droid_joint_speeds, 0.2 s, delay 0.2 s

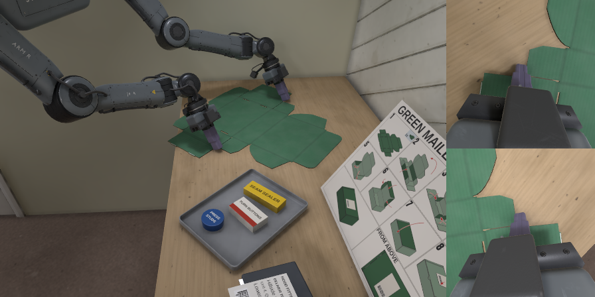R joints 28 -9 -81 61 33 -80 67, 452 109 838, 50 -19 -84, -35 -94 0, 0. L joints 32 6 56 52 -21 -65 -55, 597 494 838, 51 -18 -84, -35 -94 -1, 0. Torso joints 545. Base. Camera 772 -685 1455, -28 75 -59, 94 33 -3

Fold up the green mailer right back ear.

[-0.18, 0.22, 0.42, 0.33, -0.37, 0.11, -0.36, 1.00, -0.39, -0.31, -0.17, 0.75, 0.26, -0.19, 0.31, 1.00, 0.000, 0.000, 0.000, 0.00]
